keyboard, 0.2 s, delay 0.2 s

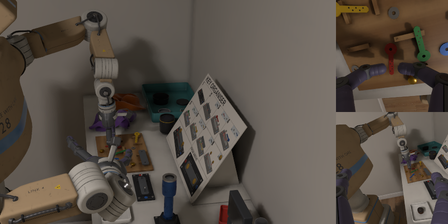R -146 584 983, -24 7 97, 92 33 20, 126, tips 0 -74 146, 0 74 147. L -178 868 1495, 8 99 12, 1 12 -99, 16, tips 0 17 130, 0 -16 131. Base. Camera 1716, 1 44 90, 100 -3 0

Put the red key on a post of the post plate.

L> f5 k1 j1
